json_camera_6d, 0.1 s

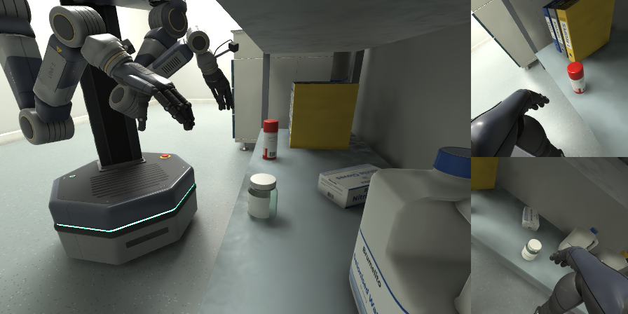R -159 -74 506, 11 90 43, 99 -5 -15, 96, tips 15 -12 123, 21 106 124, 4 106 125, -13 107 122, -28 104 102. L -35 -185 817, 17 97 20, -27 24 -93, 96, tips 15 12 123, 21 -106 124, 4 -106 125, -13 -107 122, -28 -104 102. Camera 374, -1 -93 -36
{"right": {"position": [-0.159, -0.074, 0.506], "rotation": [0.116, -0.440, 0.891, 0.987, -0.050, -0.154], "gripper": 0.096, "thumb": [0.015, -0.012, 0.123], "index": [0.021, 0.106, 0.124], "middle": [0.004, 0.106, 0.125], "ring": [-0.013, 0.107, 0.122], "little": [-0.028, 0.104, 0.102]}, "left": {"position": [-0.035, -0.185, 0.817], "rotation": [0.948, -0.103, -0.301, -0.271, 0.239, -0.933], "gripper": 0.096, "thumb": [0.015, 0.012, 0.123], "index": [0.021, -0.106, 0.124], "middle": [0.004, -0.106, 0.125], "ring": [-0.013, -0.107, 0.122], "little": [-0.028, -0.104, 0.102]}}

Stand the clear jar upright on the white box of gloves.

{"right": {"position": [-0.160, -0.056, 0.512], "rotation": [0.116, -0.439, 0.891, 0.987, -0.051, -0.154], "gripper": 0.096, "thumb": [0.015, -0.012, 0.123], "index": [0.021, 0.106, 0.124], "middle": [0.004, 0.106, 0.125], "ring": [-0.013, 0.107, 0.122], "little": [-0.028, 0.104, 0.102]}, "left": {"position": [-0.035, -0.168, 0.824], "rotation": [0.948, -0.103, -0.302, -0.271, 0.238, -0.933], "gripper": 0.096, "thumb": [0.015, 0.012, 0.123], "index": [0.021, -0.106, 0.124], "middle": [0.004, -0.106, 0.125], "ring": [-0.013, -0.107, 0.122], "little": [-0.028, -0.104, 0.102]}}
